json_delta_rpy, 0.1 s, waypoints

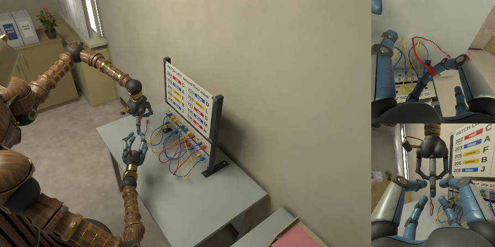R 583 157 1023, 44 84 31, 72 -13 -68, 50, tips 0 -35 179, 35 0 179, 0 35 179, -35 0 179. L 657 304 1041, 13 27 -95, -90 44 1, 9, tips 0 15 161, 116 0 177, 0 -14 161, -116 0 177. Base. Camera 374 -921 2049, 33 68 -65, 91 -42 2

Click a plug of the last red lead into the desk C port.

{"right": {"position": {"x": 0.0, "y": 0.3, "z": -0.6}, "rotation": {"roll": -0.3, "pitch": -0.2, "yaw": -0.6}, "thumb": {"thumb_x": 0.0, "thumb_y": -0.1, "thumb_z": 0.0}, "index": {"index_x": 0.1, "index_y": 0.0, "index_z": 0.0}, "middle": {"middle_x": 0.0, "middle_y": 0.0, "middle_z": -0.1}, "ring": {"ring_x": -0.1, "ring_y": 0.0, "ring_z": 0.0}}, "left": {"position": {"x": 2.5, "y": -1.5, "z": 0.5}, "rotation": {"roll": -0.1, "pitch": -0.4, "yaw": -1.1}, "grip": 0.00, "thumb": {"thumb_x": 0.0, "thumb_y": -7.7, "thumb_z": -5.2}, "index": {"index_x": 0.1, "index_y": 0.0, "index_z": -0.1}, "middle": {"middle_x": 0.0, "middle_y": 12.6, "middle_z": -9.1}, "ring": {"ring_x": -0.4, "ring_y": 0.0, "ring_z": -0.8}}, "base": {"forward": 0.1, "left": 0.0, "turn_left": 0.0}}
